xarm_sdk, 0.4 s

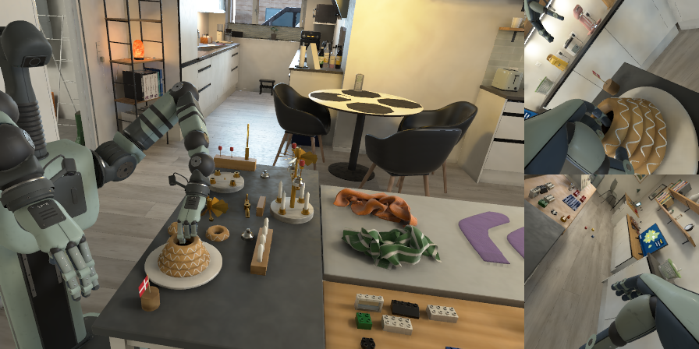R 532 -178 245, 0 0 -100, 100 0 0, 81, tips 13 -10 103, 18 89 104, 3 90 105, -11 90 102. L 413 174 62, 3 -6 -100, -47 88 -6, 22, tips 13 -15 91, 14 -62 92, 5 -36 56, -8 -35 50. Base. Camera 990 -383 616, -49 77 -41, 83 56 6
right.set_servo_cartesian([532.2, -178.2, 245.1, -179.9, 0.0, 90.0])
right.set_gripper_position(850)
right.move_thumb(12.5, -10.3, 103.3)
right.move_index(17.8, 89.0, 104.3)
right.move_middle(3.3, 89.6, 105.3)
right.move_ring(-10.6, 89.9, 102.2)
left.set_servo_cartesian([412.9, 174.1, 62.4, -176.5, -0.2, -152.2])
left.set_gripper_position(234)
left.move_thumb(13.1, -14.5, 91.3)
left.move_index(13.6, -62.2, 91.5)
left.move_middle(5.5, -36.4, 56.0)
left.move_ring(-8.3, -34.8, 50.2)
base.move(0.0, 0.0, 0.0)

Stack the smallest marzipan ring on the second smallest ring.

right.set_servo_cartesian([532.3, -178.0, 245.1, -179.9, 0.0, 90.0])
left.set_servo_cartesian([412.5, 177.6, 83.4, -176.5, -0.2, -152.2])
left.set_gripper_position(184)
left.move_thumb(13.1, -18.5, 90.3)
left.move_index(13.6, -60.2, 91.5)
left.move_middle(5.5, -37.0, 62.0)
left.move_ring(-8.3, -33.6, 55.4)
